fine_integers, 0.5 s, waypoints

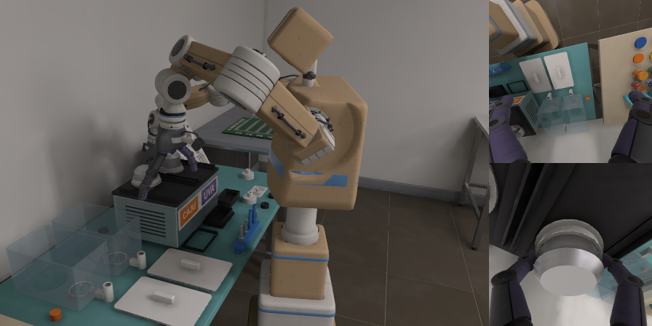R 594 -213 238, 25 8 -97, -34 94 0, 96, tips 0 -59 146, 0 54 147. L 348 332 471, 7 -4 -100, 42 91 0, 126, tips 0 94 133, 0 -94 134. Base. Camera 115 1167 868, 7 -93 -37, -100 -8 3
59359,-21342,23760,-5004,28372,598,9583,0,-5892,14615,0,5350,14676,34833,33188,47079,6592,29880,-328,12610,0,9381,13321,0,-9389,13391,0,0,0

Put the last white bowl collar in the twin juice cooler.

59412,-21286,22069,-4994,28337,595,7002,0,-4827,14716,0,3852,14682,34822,33211,47074,6592,29881,-336,12610,0,9382,13324,0,-9324,13346,0,23,1
